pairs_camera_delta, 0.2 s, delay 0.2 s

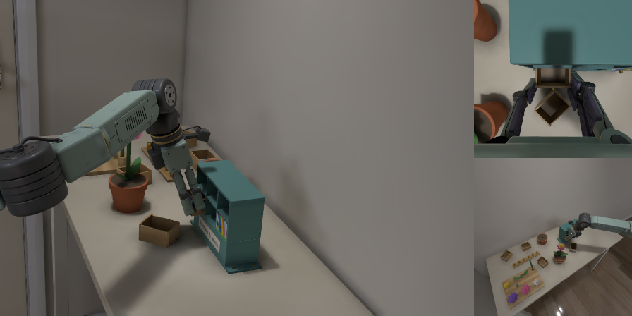R -104 85 1464, 23 84 50, 40 39 -83, 54. Base. Camera 746, 8 -92 -39

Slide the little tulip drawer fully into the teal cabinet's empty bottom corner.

position x=-9 y=+1 z=-4 rotation rx=+0.1 ry=+0.1 rz=-0.1 grip=+10
